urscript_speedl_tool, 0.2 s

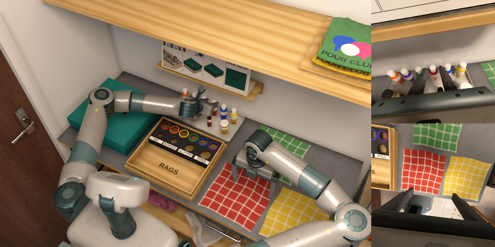R 162 1209 700, 0 100 0, 86 0 -51, 128. L 32 1294 1199, 40 62 68, 86 0 -51, 41. Base. Camera 1404, -5 77 64, 100 7 0

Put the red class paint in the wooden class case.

speedl(in_tool([0.000, 0.000, 0.000, 0.00, 0.00, 0.00]), a=5) # right
rq_move(0) # right
speedl(in_tool([0.005, -0.002, 0.075, 0.00, 0.00, 0.00]), a=5) # left
rq_move(173) # left
set_base([0.000, 0.000, 0.00])
